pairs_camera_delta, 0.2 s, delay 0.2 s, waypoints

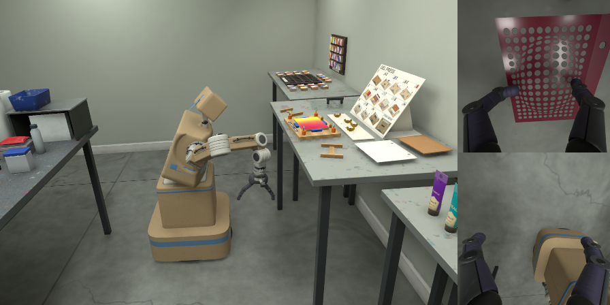R 134 230 1645, -8 92 40, -99 -2 -15, 126, tips 0 -87 138, 0 87 138. L -188 399 2626, 3 91 41, -100 3 -1, 86, tips 0 72 145, 0 -30 131. Base. Camera 1412, -6 -92 -40

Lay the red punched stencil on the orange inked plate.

R: position x=-1 y=+0 z=+0 rotation rx=+0.1 ry=+0.0 rz=+0.0 thumb thumb_x=+0 thumb_y=+0 thumb_z=+0 index index_x=+0 index_y=+0 index_z=+0 | L: position x=-31 y=-8 z=-4 rotation rx=+0.0 ry=+0.4 rz=-0.9 grip=+13 thumb thumb_x=+0 thumb_y=-15 thumb_z=+0 index index_x=+0 index_y=-30 index_z=+16 | base forward=+0 left=+1 turn_left=+0.0
